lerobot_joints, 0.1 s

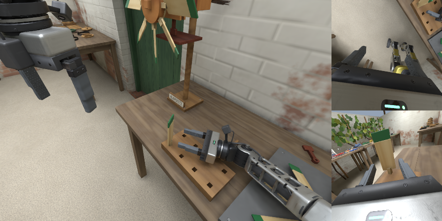R joints 45 14 -68 55 -26 51 -113, 492 87 103, 5 100 -1, 100 -5 -1, 64. L joints 5 119 23 127 -50 92 -137, 278 294 376, 0 0 -100, 0 -100 0, 110. Torso joints 456. Base. Camera 121 29 540, 73 26 -63, 34 -94 0
{"right_j1.pos": 44.7, "right_j2.pos": 14.3, "right_j3.pos": -67.9, "right_j4.pos": 55.1, "right_j5.pos": -26.1, "right_j6.pos": 50.6, "right_j7.pos": -112.9, "right_grip.pos": 58, "left_j1.pos": 4.6, "left_j2.pos": 119.4, "left_j3.pos": 22.9, "left_j4.pos": 127.3, "left_j5.pos": -50.3, "left_j6.pos": 91.7, "left_j7.pos": -137.2, "left_grip.pos": 100, "t1.pos": 455.9, "forward.pos": 0.0, "left.pos": 0.0, "turn_left.pos": 0.0}

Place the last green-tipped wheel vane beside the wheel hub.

{"right_j1.pos": 44.6, "right_j2.pos": 13.0, "right_j3.pos": -67.6, "right_j4.pos": 53.1, "right_j5.pos": -26.2, "right_j6.pos": 51.4, "right_j7.pos": -114.1, "right_grip.pos": 58, "left_j1.pos": 4.6, "left_j2.pos": 119.4, "left_j3.pos": 22.9, "left_j4.pos": 127.3, "left_j5.pos": -50.3, "left_j6.pos": 91.7, "left_j7.pos": -137.2, "left_grip.pos": 100, "t1.pos": 455.9, "forward.pos": 0.0, "left.pos": 0.0, "turn_left.pos": 0.0}
